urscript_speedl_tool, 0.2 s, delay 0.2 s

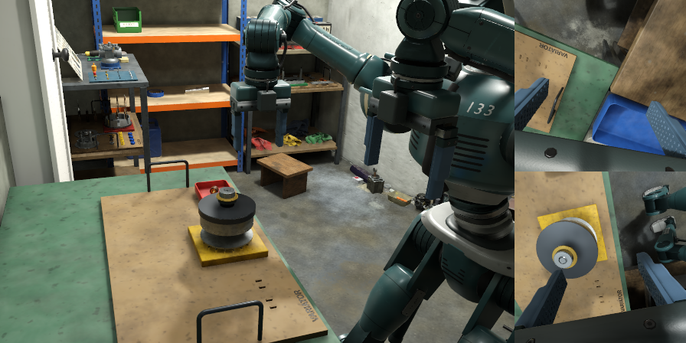R 15 361 956, 0 100 0, 94 1 34, 80. L 206 274 628, 0 100 -1, 48 0 -88, 110. Base. Camera 599, 1 41 91, 100 -4 0

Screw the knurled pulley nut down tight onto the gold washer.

halt
